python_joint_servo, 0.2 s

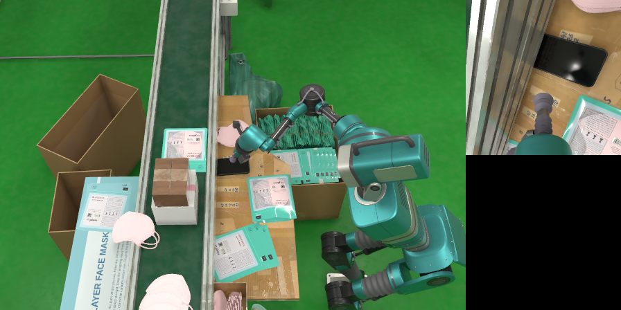R joints 99 64 -70 123 56 -85 -66, 520 -285 778, 39 -10 -91, -79 -55 -28, 40. Torso joints 268. Camera 479 803 2363, 2 -57 -82, -100 0 -2
arm.servo_j([1.728, 1.118, -1.220, 2.143, 0.980, -1.487, -1.147])
arm.gripper.move(0.040)
torso.move(0.268)

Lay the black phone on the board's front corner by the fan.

arm.servo_j([1.727, 1.085, -1.195, 2.020, 1.114, -1.542, -1.064])
